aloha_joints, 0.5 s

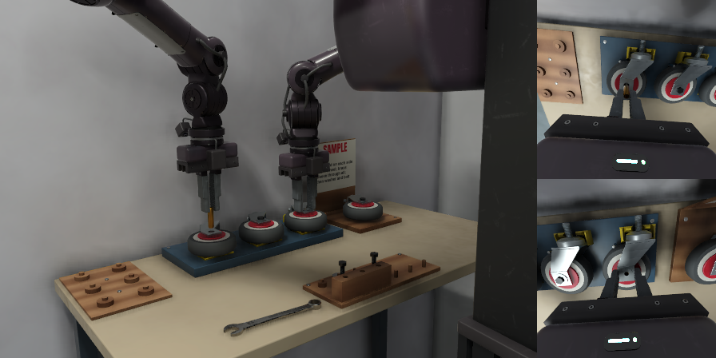R joints 84 10 -114 72 -64 2 -36, 510 -40 916, 0 0 -100, 17 -99 0, 27. L joints 93 41 -116 99 -66 -2 -23, 467 199 958, 0 1 -100, 16 -99 -1, 10. Torso joints 860. Base. Camera -447 506 1202, 88 -42 -20, -44 -90 -3
[1.617, 0.707, -2.028, 1.720, -1.147, -0.033, -0.408, 0.09, 1.474, 0.177, -1.991, 1.260, -1.122, 0.034, -0.627, 0.25, 0.860, 0.000, 0.000, 0.000]

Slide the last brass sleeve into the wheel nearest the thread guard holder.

[1.567, 0.691, -2.040, 1.680, -1.099, -0.058, -0.430, 0.00, 1.472, 0.176, -1.992, 1.259, -1.120, 0.033, -0.627, 0.25, 0.860, 0.000, 0.000, 0.000]
